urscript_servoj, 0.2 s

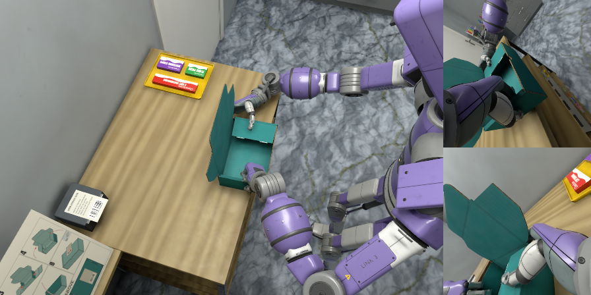R joints 41 22 -23 54 122 -58 -11, 528 -79 932, -18 98 -7, 98 17 -9, 64, tips 21 7 125, 21 85 125, 4 85 125, -13 85 121. L joints 53 46 -60 110 51 -57 -33, 445 115 901, 35 20 -92, -18 97 14, 4, tips 16 -41 122, 23 -60 124, 7 -60 123, -10 -41 59. Torso joints 510. Base. Camera 379 554 1994, 15 -45 -88, -96 -29 -2
servoj([0.7241, 0.3817, -0.4066, 0.9459, 2.1210, -1.0106, -0.1994]) # right
rq_move(86) # right
set_thumb([0.021, 0.007, 0.125]) # right
set_index([0.021, 0.085, 0.125]) # right
set_middle([0.004, 0.085, 0.125]) # right
set_ring([-0.013, 0.085, 0.121]) # right
servoj([0.9230, 0.8034, -1.0493, 1.9230, 0.8882, -0.9863, -0.5719]) # left
rq_move(244) # left
set_thumb([0.016, -0.041, 0.122]) # left
set_index([0.023, -0.060, 0.124]) # left
set_middle([0.007, -0.060, 0.123]) # left
set_ring([-0.010, -0.041, 0.059]) # left
set_torso([0.510])
set_base([0.000, 0.000, 0.0000])

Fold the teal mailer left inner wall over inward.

servoj([0.7236, 0.3569, -0.3871, 0.8967, 2.1352, -1.0333, -0.2668]) # right
rq_move(125) # right
set_thumb([-0.002, 0.013, 0.123]) # right
set_index([0.021, 0.086, 0.125]) # right
servoj([0.9076, 0.8271, -1.0316, 1.9145, 0.9689, -0.9028, -0.6380]) # left
rq_move(255) # left
set_thumb([0.018, -0.070, 0.107]) # left
set_index([0.022, -0.051, 0.121]) # left
set_middle([0.006, -0.050, 0.119]) # left
set_ring([-0.010, -0.042, 0.057]) # left
set_base([0.000, 0.000, -0.0001])
